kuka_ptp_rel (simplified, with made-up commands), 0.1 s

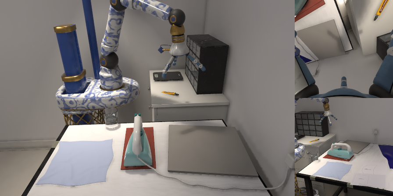R joints 31 14 -3 96 3 64 -72, 450 -241 289, 10 -2 -99, 79 62 7, 142, tips 0 -109 127, 95 55 129, -95 55 129. Torso joints 489. Camera 286 -1172 618, 0 90 -45, 100 -1 -4

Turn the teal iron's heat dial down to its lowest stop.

PTP_REL {A1 1.75, A2 -0.09, A3 -2.21, A4 -0.09, A5 2.00, A6 -0.43, A7 5.57}
